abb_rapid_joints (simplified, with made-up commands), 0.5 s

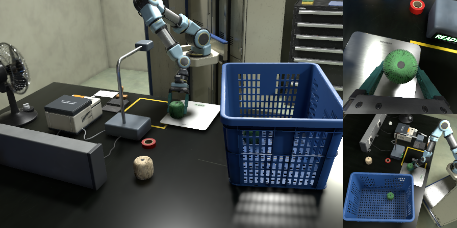R joints 82 50 52 138 45 -42 117, 540 -421 46, 43 -33 -84, -61 -79 0, 71. Torso joints 631. Camera 2062 -988 841, -84 30 -45, 35 93 -5
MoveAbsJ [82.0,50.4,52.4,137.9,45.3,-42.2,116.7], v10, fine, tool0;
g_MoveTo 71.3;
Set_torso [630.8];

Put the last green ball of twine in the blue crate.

MoveAbsJ [83.4,42.1,54.8,138.3,52.6,-35.9,113.9], v100, fine, tool0;
g_MoveTo 61.6;
